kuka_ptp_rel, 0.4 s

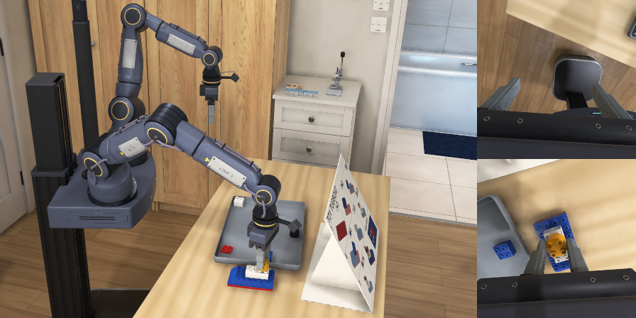R joints 31 46 7 66 -26 61 9, 533 -472 896, 0 0 -100, -42 -91 0, 30. L joints -15 6 -9 110 -21 68 15, 375 234 1069, 0 0 -100, 0 -100 0, 110. Torso joints 540. Camera 413 -1752 1798, 3 91 -42, 100 -2 2

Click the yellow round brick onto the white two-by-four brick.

R: PTP_REL {A1 -0.07, A2 0.04, A3 -0.01, A4 -0.03, A5 -0.01, A6 0.00, A7 0.07}
R: GRIP(0.0)
